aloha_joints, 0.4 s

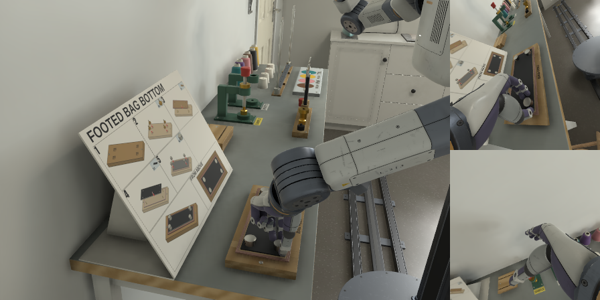R joints 39 64 4 116 -113 84 -91, 544 -362 459, 49 66 -57, 75 -65 -11, 96, tips 15 -12 123, 21 106 124, 4 106 125, -13 107 122, -28 104 102. L joints 71 67 -99 70 134 -61 -97, 503 433 43, 0 0 -100, -20 98 0, 27, tips 15 -26 124, 24 -68 126, 6 -68 125, -10 -40 66, -21 -39 59. Torso joints 781. Base. Camera 576 1036 515, 5 -90 -43, -100 -6 2
[1.247, 1.176, -1.726, 1.221, 2.346, -1.058, -1.690, 0.28, 0.015, -0.026, 0.124, 0.024, -0.068, 0.126, 0.006, -0.068, 0.125, -0.010, -0.040, 0.066, -0.021, -0.039, 0.059, 0.682, 1.111, 0.063, 2.032, -1.972, 1.464, -1.586, 1.00, 0.015, -0.012, 0.123, 0.021, 0.106, 0.124, 0.004, 0.106, 0.125, -0.013, 0.107, 0.122, -0.028, 0.104, 0.102, 0.781, 0.000, 0.000, 0.000]

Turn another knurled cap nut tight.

[1.248, 1.176, -1.727, 1.222, 2.344, -1.056, -1.690, 0.12, 0.015, -0.036, 0.124, 0.024, -0.063, 0.126, 0.006, -0.058, 0.125, -0.010, -0.040, 0.065, -0.021, -0.039, 0.059, 0.682, 1.111, 0.064, 2.033, -1.971, 1.464, -1.586, 1.00, 0.015, -0.012, 0.123, 0.021, 0.106, 0.124, 0.004, 0.106, 0.125, -0.013, 0.107, 0.122, -0.028, 0.104, 0.102, 0.781, 0.000, 0.000, 0.000]
